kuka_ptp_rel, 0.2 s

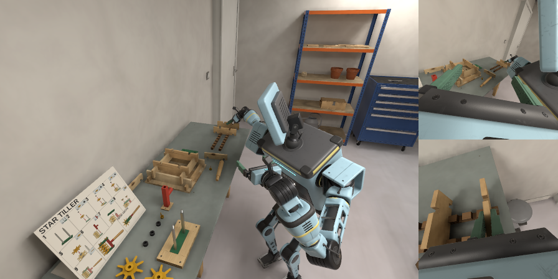R joints -33 44 110 39 -89 70 -60, -108 -918 58, 52 -57 -64, -74 -67 0, 13. L joints 100 28 -23 102 -56 72 -26, 454 69 407, -18 -98 -7, -98 19 -3, 110. Torso joints 341. Base. Camera 977 642 927, -43 -76 -48, -87 50 -1

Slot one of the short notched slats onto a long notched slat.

R: PTP_REL {A1 -1.51, A2 -0.47, A3 1.34, A4 2.58, A5 -0.41, A6 1.04, A7 2.68}
R: GRIP(0.0)
L: PTP_REL {A1 -0.19, A2 0.05, A3 0.04, A4 0.03, A5 0.03, A6 0.02, A7 -0.11}
